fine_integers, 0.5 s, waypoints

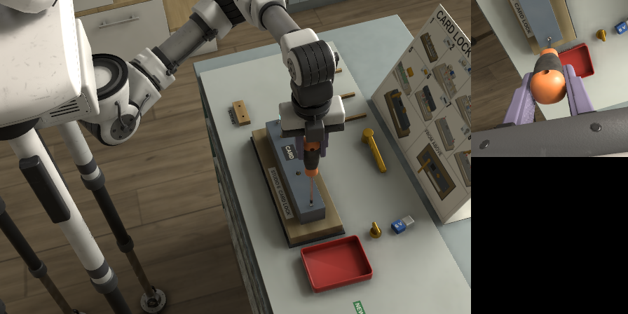R 608 -212 1129, 0 1 -100, 99 -16 0, 31. Base. Camera 374 -912 2013, 8 64 -77, 97 -24 -10
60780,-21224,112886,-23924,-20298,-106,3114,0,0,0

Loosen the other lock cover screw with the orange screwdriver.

60780,-21224,112886,-31121,-3541,-19,2300,-46,-8,2
